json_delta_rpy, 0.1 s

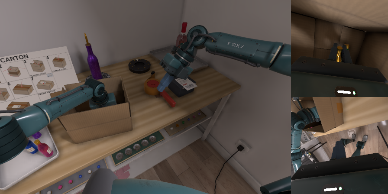R 492 -185 986, -6 56 -82, 8 -82 -57, 0. L 610 35 781, 22 -12 -97, 1 -99 12, 15. Base. Head -15 44. Camera 109 -21 1336, 70 -19 -69, -26 -97 0

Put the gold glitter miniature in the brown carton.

{"left": {"position": {"x": 0.2, "y": -6.0, "z": -1.5}, "grip": 0.00}}
